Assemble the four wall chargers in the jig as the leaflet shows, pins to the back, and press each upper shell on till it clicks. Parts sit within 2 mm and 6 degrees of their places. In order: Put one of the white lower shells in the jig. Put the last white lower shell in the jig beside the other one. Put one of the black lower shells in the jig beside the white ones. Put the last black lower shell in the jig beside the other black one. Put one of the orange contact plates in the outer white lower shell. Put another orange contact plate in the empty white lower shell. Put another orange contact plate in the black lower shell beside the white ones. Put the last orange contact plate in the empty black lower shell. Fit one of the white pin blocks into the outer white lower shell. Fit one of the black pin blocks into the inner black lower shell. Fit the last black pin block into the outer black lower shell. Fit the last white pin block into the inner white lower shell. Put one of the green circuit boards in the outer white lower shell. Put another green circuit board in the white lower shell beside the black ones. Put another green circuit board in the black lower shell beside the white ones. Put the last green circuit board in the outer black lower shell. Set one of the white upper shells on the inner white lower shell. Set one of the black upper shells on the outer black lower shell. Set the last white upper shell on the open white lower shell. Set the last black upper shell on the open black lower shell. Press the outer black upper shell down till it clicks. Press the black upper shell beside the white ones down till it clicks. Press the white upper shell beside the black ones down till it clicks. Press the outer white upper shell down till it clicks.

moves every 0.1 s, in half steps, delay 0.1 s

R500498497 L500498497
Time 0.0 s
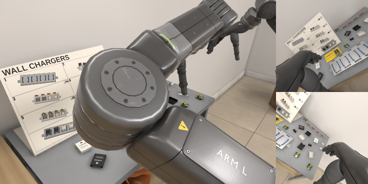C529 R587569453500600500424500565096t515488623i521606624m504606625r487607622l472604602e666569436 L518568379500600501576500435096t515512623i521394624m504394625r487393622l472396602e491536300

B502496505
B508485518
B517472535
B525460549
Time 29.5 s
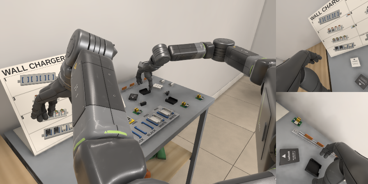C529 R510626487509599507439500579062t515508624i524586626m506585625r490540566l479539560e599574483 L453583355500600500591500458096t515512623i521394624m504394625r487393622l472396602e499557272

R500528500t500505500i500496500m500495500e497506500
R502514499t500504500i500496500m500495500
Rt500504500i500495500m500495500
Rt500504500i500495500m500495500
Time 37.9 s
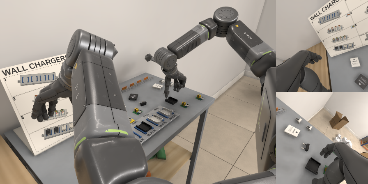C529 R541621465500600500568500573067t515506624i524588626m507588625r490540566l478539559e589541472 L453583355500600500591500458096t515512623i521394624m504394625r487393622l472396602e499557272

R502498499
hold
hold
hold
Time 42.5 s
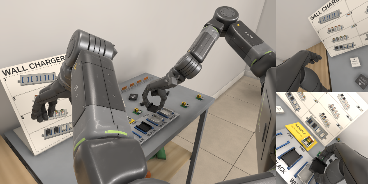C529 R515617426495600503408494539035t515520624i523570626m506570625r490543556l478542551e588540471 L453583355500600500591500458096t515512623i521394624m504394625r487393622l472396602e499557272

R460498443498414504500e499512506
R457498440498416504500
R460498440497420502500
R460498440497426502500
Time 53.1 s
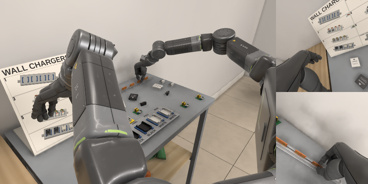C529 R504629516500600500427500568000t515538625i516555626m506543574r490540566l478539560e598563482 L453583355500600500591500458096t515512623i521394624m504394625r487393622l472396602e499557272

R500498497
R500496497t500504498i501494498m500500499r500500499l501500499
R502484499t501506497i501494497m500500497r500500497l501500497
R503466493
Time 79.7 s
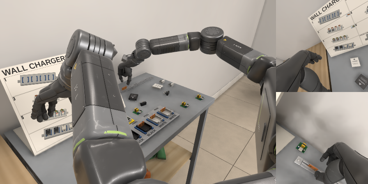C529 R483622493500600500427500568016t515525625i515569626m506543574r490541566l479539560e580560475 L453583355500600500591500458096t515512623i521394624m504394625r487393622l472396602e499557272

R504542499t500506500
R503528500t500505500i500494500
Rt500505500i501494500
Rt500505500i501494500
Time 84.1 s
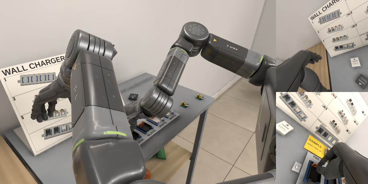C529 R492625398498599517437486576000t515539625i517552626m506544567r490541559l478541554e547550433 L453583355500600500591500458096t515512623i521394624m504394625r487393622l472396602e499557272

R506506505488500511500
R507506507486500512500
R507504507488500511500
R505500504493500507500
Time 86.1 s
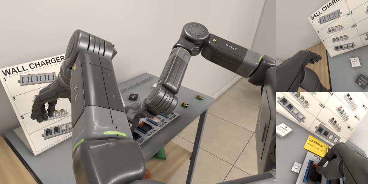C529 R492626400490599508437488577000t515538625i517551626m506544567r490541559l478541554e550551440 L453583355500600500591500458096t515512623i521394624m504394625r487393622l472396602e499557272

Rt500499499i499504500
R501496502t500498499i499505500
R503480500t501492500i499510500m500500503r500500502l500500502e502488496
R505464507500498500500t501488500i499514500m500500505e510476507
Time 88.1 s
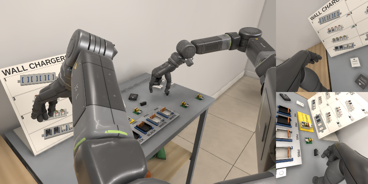C529 R527618467496600498403496477037t515511625i515583626m506543574r490540566l478539559e630565485 L453583355500600500591500458096t515512623i521394624m504394625r487393622l472396602e499557272

R556498603503442498500
R558496606503442498500
R559496608503446498500
R559500610503452498500
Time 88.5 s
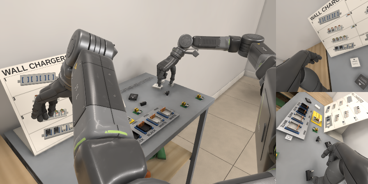C529 R538618488498600498418498443037t515511625i515583626m506543574r490540566l478539559e631568485 L453583355500600500591500458096t515512623i521394624m504394625r487393622l472396602e498557272

R556506607503456498500
R547518587503466498500
R532524558503476498500e462496502
R516520530503486498500e477500499
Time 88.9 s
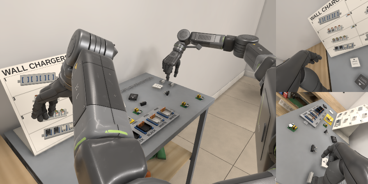C529 R547619506499600499434498425037t515511625i515583626m506543574r490540566l478539559e626569486 L453583355500600500591500458096t515512623i521394624m504394625r487393622l472396602e498557272

Re486498500
hold
R500498497
hold
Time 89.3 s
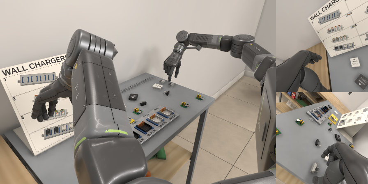C529 R549622510500600500439500421037t515511625i515583626m506543574r490540566l478539559e623569486 L453583355500600500591500458096t515512623i521394624m504394625r487393622l472396602e499557272

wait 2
R499496496
hold
R499496496
hold
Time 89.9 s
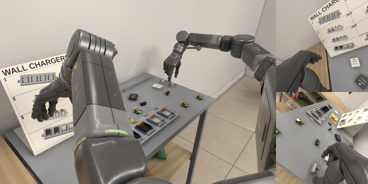C529 R549622509500600500439500421037t515511625i515583626m506543574r490540566l478539559e623569486 L453583355500600500591500458096t515512623i521394624m504394625r487393622l472396602e499557272

hold
hold
R502520496500498500500t500504500i500495500
R504542495
R504546495500498500500t500504500i500495500
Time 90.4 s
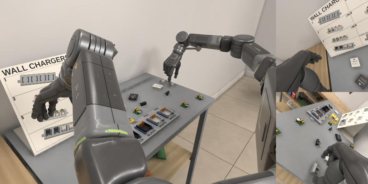C529 R549625509500600500439500421034t515512625i515580626m506543574r490540566l478539559e622569486 L453583355500600500591500458096t515512623i521394624m504394625r487393622l472396602e499557272

R503530498t500504500i500495500
R502514499t500504500i500495500
Rt500504500i500495500
Rt500504500i500495500
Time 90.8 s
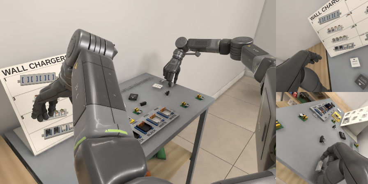C529 R550631509500600500440500420025t515518625i516573626m506543574r490540566l478539559e622572486 L453583355500600500591500458096t515512623i521394624m504394625r487393622l472396602e499557272

Rt500504500i500495500
R500496497t500505500i500495500
Rt500505500i500494500
Rt500505500i500494500
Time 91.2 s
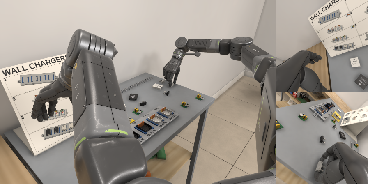C529 R550631509500600500440500420018t515522625i516568626m506543574r490540566l478539559e622572486 L453583355500600500591500458096t515512623i521394624m504394625r487393622l472396602e499557272

R500496497t500505500i500494500
Rt500503499i500497499
R500496497t500507498i500493497m500500498r500500498l501500498
Rt500508498i501493497m500500497r500500497
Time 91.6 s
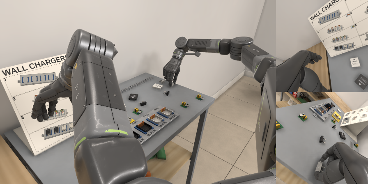C529 R550631509500600500440500420015t515524625i515565625m506543574r490540566l478539559e622572486 L453583355500600500591500458096t515512623i521394624m504394625r487393622l472396602e499557272

Rt500509498i501492498m500500497l501501497
Rm500500497r500500497
R500488497m500500497r500500497l500500498
R500474497m500500497r500500497l500500498
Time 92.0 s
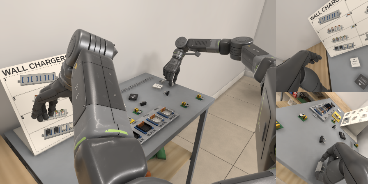C529 R549630509500600500440500420014t515525624i515565625m506544570r490540562l479540556e622572486 L453583355500600500591500458096t515512623i521394624m504394625r487393622l472396602e499557272

R497450482
R489426456498502501500m500500497r500501498l500501498e520476498
R475424420
R462448385497504502500
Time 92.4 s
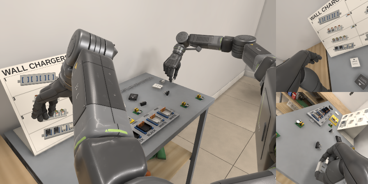C529 R547619502499600499439499421014t515525624i515565625m507544566r490541559l478541553e626568486 L453583355500600500591500458096t515512623i521394624m504394625r487393622l472396602e499557272

R456478362495506503500t501508499m500501498r500501498l500501499
R454494356493508505500e514498500
R456498355493506505500e500492500
R455498353493506505500
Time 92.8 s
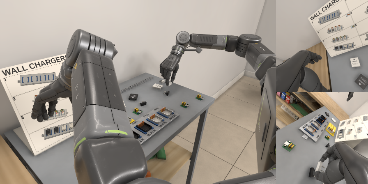C529 R539616479497600497436496423015t515525625i515565625m507545564r490542558l478542552e629568485 L453583355500600500591500458096t515512623i521394624m504394625r487393622l472396602e499557272

R454498352493506505500
R454500356495506506500
R459504370495506506500e457486501
R468510395e456482500
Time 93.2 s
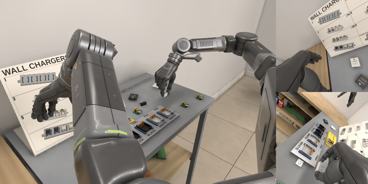C529 R530616451494600494433492426015t515525625i515565625m507545564r490542557l478542552e624566485 L453583355500600500591500458096t515512623i521394624m504394625r487393622l472396602e498557272

R480512433497502502500e470490499
R491508467
hold
hold
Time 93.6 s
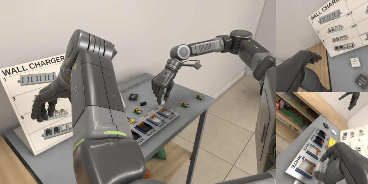C529 R526618439493599493433490427015t515525625i515565625m507545564r490542557l478542552e617564485 L453583355500600500591500458096t515512623i521394624m504394625r487393622l472396602e498557272

hold
hold
hold
R500500500
R501502502
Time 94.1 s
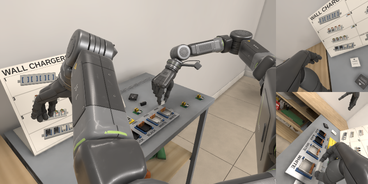C529 R527618439493599492433490427015t515525625i515565625m507545564r490542557l478542552e617564485 L453583355500600500591500458096t515512623i521394624m504394625r487393622l472396602e498557272

hold
hold
hold
R500510497500502500500
R500520497500504500500
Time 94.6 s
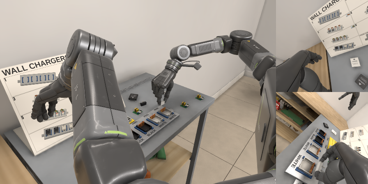C529 R526619439493599492432489427015t515525625i515565625m507545564r490542557l478542552e617565485 L453583355500600500591500458096t515512623i521394624m504394625r487393622l472396602e498557272

R502526496
R502520499
R502514499
R502506499
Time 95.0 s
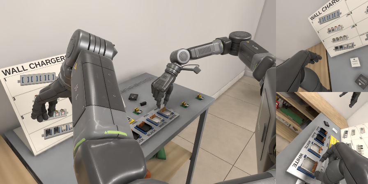C529 R526623439493599492431490428015t515525625i515565625m507545564r490542557l478542552e617566486 L453583355500600500591500458096t515512623i521394624m504394625r487393622l472396602e498557272

R503502500
R503500500502500499500
R500500497509500491500
R498500494515500487500
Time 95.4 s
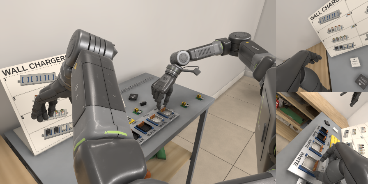C529 R527625439494600493431490428015t515525625i515565625m507545564r490542557l478542552e616566485 L453583355500600500591500458096t515512623i521394624m504394625r487393622l472396602e498557272

R497500495514500488500
R498502497
hold
hold
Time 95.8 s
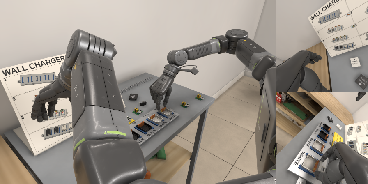C529 R526625439500600500431500428015t515525625i515565625m507545564r490542557l478542552e612563485 L453583355500600500591500458096t515512623i521394624m504394625r487393622l472396602e498557272

hold
hold
hold
Rt500504499i500496499
R502500499t500499500i500499500
